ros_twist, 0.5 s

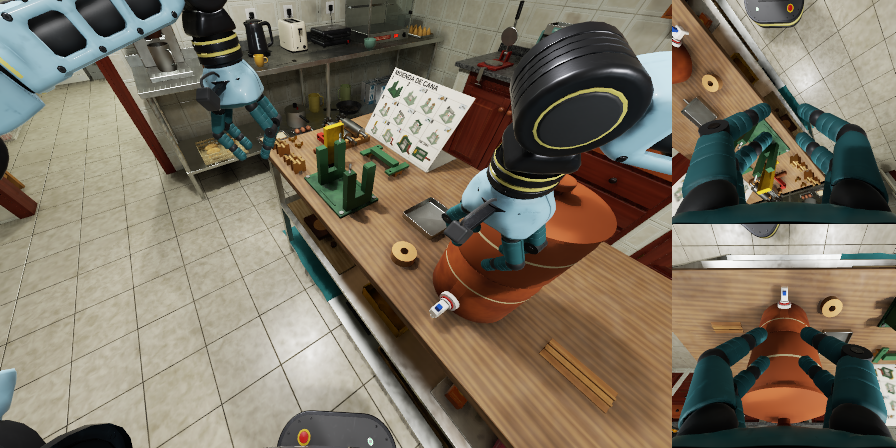R 357 -199 329, 13 -20 -97, 81 59 -1, 34, tips 18 -25 131, 19 25 131, -19 25 131, -19 -25 131. L 524 169 375, -1 -10 -100, 1 100 -10, 27, tips 19 21 131, 19 -21 131, -19 -21 131, -19 22 131. Base. Camera 133 3 610, 67 3 -74, 5 -100 0

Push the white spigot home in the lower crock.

right_twist: {linear: {x: -0.001, y: 0.003, z: 0.049}, angular: {x: 0.00, y: 0.00, z: 0.00}}
right_gripper: {position: 0.033}
right_thumb: {thumb_x: 0.000, thumb_y: 0.000, thumb_z: 0.000}
right_index: {index_x: 0.000, index_y: 0.000, index_z: 0.000}
right_middle: {middle_x: 0.000, middle_y: 0.000, middle_z: 0.000}
right_ring: {ring_x: 0.000, ring_y: 0.000, ring_z: 0.000}
left_twist: {linear: {x: 0.000, y: 0.000, z: 0.000}, angular: {x: 0.00, y: 0.00, z: 0.00}}
left_gripper: {position: 0.027}
left_thumb: {thumb_x: 0.000, thumb_y: 0.000, thumb_z: 0.000}
left_index: {index_x: 0.000, index_y: 0.000, index_z: 0.000}
left_middle: {middle_x: 0.000, middle_y: 0.000, middle_z: 0.000}
left_ring: {ring_x: 0.000, ring_y: 0.000, ring_z: 0.000}
cmd_vel: {linear: {x: 0.000, y: 0.000}, angular: {z: 0.000}}
